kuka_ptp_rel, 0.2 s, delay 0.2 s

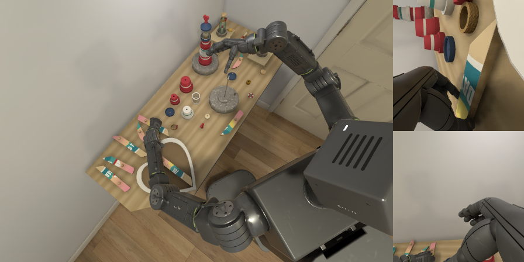R joints 67 33 -42 102 76 -63 60, 556 -16 1268, -12 77 -62, 97 21 7, 81, tips 13 -10 103, 18 89 104, 3 90 105, -11 90 102, -24 88 86. L joints 32 36 -40 62 56 -22 -65, 647 325 834, 55 37 -75, -56 83 0, 21, tips 13 -16 105, 13 -63 106, 6 -36 63, -8 -34 55, -18 -33 50. Torso joints 819. Base. Camera 167 244 1792, 32 -13 -94, -44 -90 -3

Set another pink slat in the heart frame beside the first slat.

L: PTP_REL {A1 0.01, A2 -0.03, A3 -0.03, A4 -0.08, A5 0.08, A6 0.05, A7 -0.08}
L: GRIP(1.9)
L: SET_thumb({thumb_x 1.7, thumb_y -13.9, thumb_z -3.8})
L: SET_index({index_x 1.9, index_y 12.1, index_z -4.8})
L: SET_middle({middle_x 0.0, middle_y -0.1, middle_z -3.6})
L: SET_ring({ring_x 0.0, ring_y 0.0, ring_z -2.7})
L: SET_little({little_x 0.9, little_y 0.0, little_z -2.1})
